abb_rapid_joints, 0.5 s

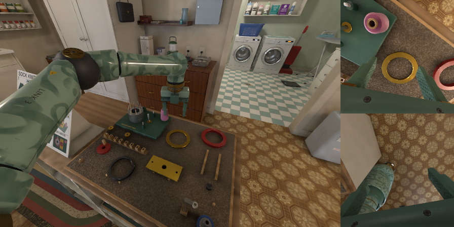R joints 145 76 -108 119 158 -132 93, 402 -363 232, -1 0 -100, 0 -100 0, 110. L joints 119 27 -113 69 138 -97 86, 628 207 121, 0 0 -100, 33 -94 0, 75. Torso joints 222. Base. Camera 197 35 469, 73 33 -60, 41 -91 0
T_ROB_R: MoveAbsJ [144.9,75.8,-108.4,119.5,158.3,-131.9,93.0], vmax, fine, tool0;
T_ROB_R: g_MoveTo 110.0;
T_ROB_L: MoveAbsJ [119.2,27.1,-113.3,69.2,138.3,-96.8,86.5], vmax, fine, tool0;
T_ROB_L: g_MoveTo 74.6;
Set_torso [221.8];
Set_base [0.0,0.0,0.0];

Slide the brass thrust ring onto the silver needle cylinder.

T_ROB_R: MoveAbsJ [145.0,75.9,-108.4,119.5,158.3,-131.9,93.0], vmax, fine, tool0;
T_ROB_L: MoveAbsJ [112.4,26.0,-113.1,74.5,128.9,-87.8,86.0], vmax, fine, tool0;
T_ROB_L: g_MoveTo 109.6;
Set_base [0.1,-0.1,0.0];
